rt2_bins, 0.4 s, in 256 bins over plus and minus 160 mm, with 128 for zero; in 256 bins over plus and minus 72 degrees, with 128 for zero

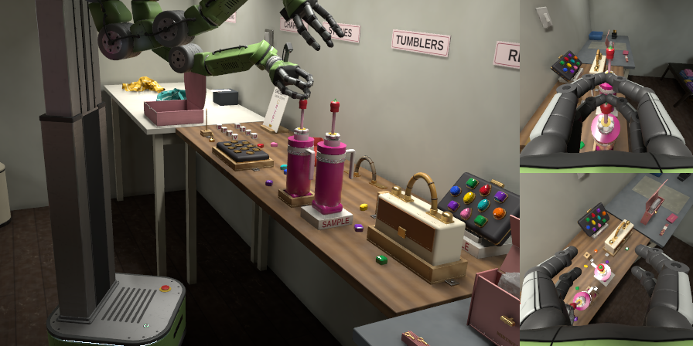R 713 -347 494, 66 -24 -71, -34 -94 0, 82, tips 19 -49 147, 18 49 147, -18 49 147, -18 -49 147. L 660 -200 339, 56 -78 -29, -82 -58 -1, 0, tips 18 4 146, 18 -6 146, -18 -5 146, -18 6 146. Base. Camera 680 -1713 593, -9 94 -32, 99 10 3

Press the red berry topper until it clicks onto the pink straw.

0 127 129 129 128 128 128 89 128 128 128 128 128 128 128 128 128 128 128 128 129 129 115 128 128 128 255 128 135 130 128 119 133 128 118 132 128 137 132 128 128 128
